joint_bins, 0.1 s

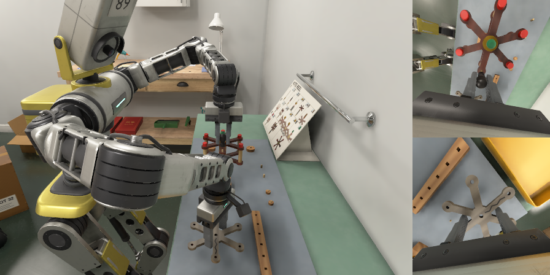R joints 104 45 -125 114 -91 63 -83, 390 -194 844, 0 0 -100, -51 -86 0, 62. L joints 111 22 -102 100 108 -84 -15, 409 46 1001, 0 0 -100, 100 0 0, 20. Torso joints 386. Base. Camera 383 -717 1386, -3 90 -44, 100 3 0

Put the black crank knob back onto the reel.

128 128 128 128 128 128 128 134 126 128 127 129 126 130 128 0 128 128 128 128
